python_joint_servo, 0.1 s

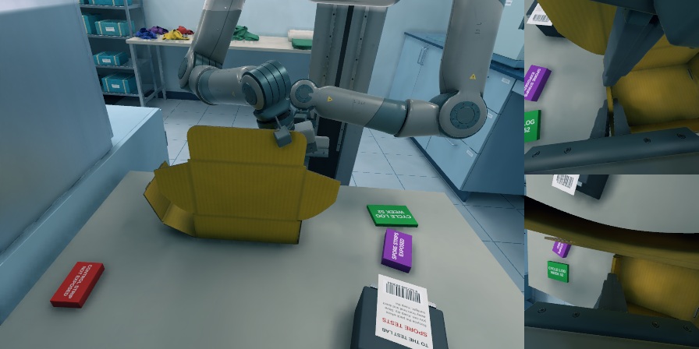R joints 20 18 -47 105 43 -95 38, 437 -19 93, -9 30 -95, 25 -92 -32, 0. L joints 20 9 -81 104 -6 -100 94, 394 -25 42, 45 12 -89, 26 -97 0, 9. Torso joints 943. Base. Camera 954 46 488, -80 -23 -55, -30 95 4
right.servo_j([0.357, 0.306, -0.816, 1.841, 0.743, -1.651, 0.671])
right.gripper.move(0.000)
left.servo_j([0.356, 0.164, -1.414, 1.812, -0.108, -1.753, 1.641])
left.gripper.move(0.009)
torso.move(0.943)
base.move(0.000, 0.000, 0.000)

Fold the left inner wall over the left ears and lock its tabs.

right.servo_j([0.354, 0.306, -0.822, 1.840, 0.733, -1.651, 0.673])
left.servo_j([0.356, 0.164, -1.414, 1.817, -0.112, -1.760, 1.642])
left.gripper.move(0.000)
